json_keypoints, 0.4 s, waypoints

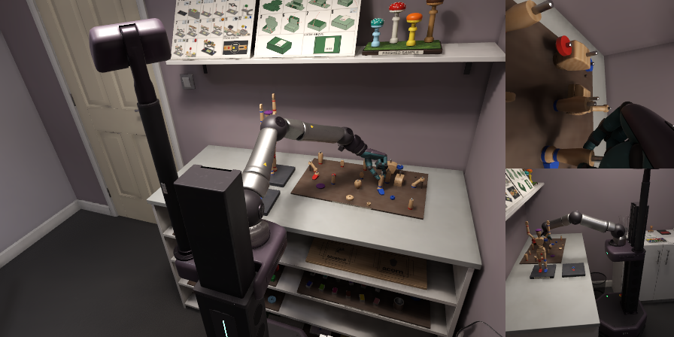R 638 -354 78, -42 -40 -82, 68 -74 2, 4, tips 13 34 123, 16 62 125, 7 45 62, -10 43 56, -22 41 51. Base. Camera -644 -399 859, 77 39 -50, 39 -91 -10
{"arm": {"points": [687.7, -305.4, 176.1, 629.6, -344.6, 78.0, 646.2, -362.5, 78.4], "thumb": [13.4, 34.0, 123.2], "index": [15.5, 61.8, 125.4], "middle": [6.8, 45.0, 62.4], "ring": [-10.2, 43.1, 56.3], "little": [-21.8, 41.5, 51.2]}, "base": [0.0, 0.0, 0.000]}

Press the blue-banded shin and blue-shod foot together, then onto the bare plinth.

{"arm": {"points": [687.4, -305.7, 176.4, 630.5, -346.3, 78.4, 644.1, -361.0, 78.7], "thumb": [20.2, 70.1, 104.8], "index": [23.5, 22.8, 104.0], "middle": [6.7, 45.0, 62.3], "ring": [-10.4, 43.7, 55.6], "little": [-21.4, 41.4, 51.2]}, "base": [-0.1, 0.1, 0.000]}
